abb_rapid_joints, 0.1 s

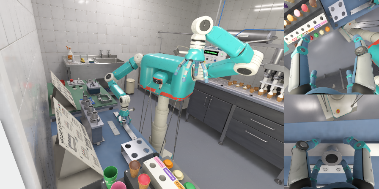R joints 39 41 -77 108 47 -77 53, 309 -180 32, 0 0 -100, 91 40 0, 77, tips 0 -45 123, 45 0 123, 0 46 123, -46 0 123. L joints 100 77 -59 100 -63 115 -37, 390 322 572, 0 0 -100, 0 -100 0, 126, tips 0 73 123, 73 0 123, 0 -73 123, -73 0 123. Torso joints 554. Base. Camera 1037 540 736, -73 -56 -39, -63 77 8
T_ROB_R: MoveAbsJ [39.2,41.1,-77.2,108.4,46.7,-77.2,53.4], vmax, fine, tool0;
T_ROB_R: g_MoveTo 77.4;
T_ROB_R: Set_thumb [0.0,-45.1,123.5];
T_ROB_R: Set_index [45.3,0.0,123.4];
T_ROB_R: Set_middle [0.0,45.7,122.9];
T_ROB_R: Set_ring [-45.8,0.0,123.2];
T_ROB_L: MoveAbsJ [99.7,77.4,-58.7,99.6,-63.1,114.8,-37.5], vmax, fine, tool0;
T_ROB_L: g_MoveTo 126.1;
T_ROB_L: Set_thumb [0.0,72.7,123.1];
T_ROB_L: Set_index [72.8,0.0,123.1];
T_ROB_L: Set_middle [0.0,-72.8,123.1];
T_ROB_L: Set_ring [-72.8,0.0,123.1];
Set_torso [554.4];
Set_base [0.0,0.0,0.0];

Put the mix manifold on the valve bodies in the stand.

T_ROB_R: MoveAbsJ [38.1,39.8,-77.9,105.3,45.4,-75.1,52.4], vmax, fine, tool0;
T_ROB_R: g_MoveTo 69.2;
T_ROB_R: Set_thumb [0.0,-41.7,123.6];
T_ROB_R: Set_index [41.1,0.0,123.4];
T_ROB_R: Set_middle [0.0,40.7,122.9];
T_ROB_R: Set_ring [-40.8,0.0,123.2];
Set_base [-0.1,0.0,0.0];
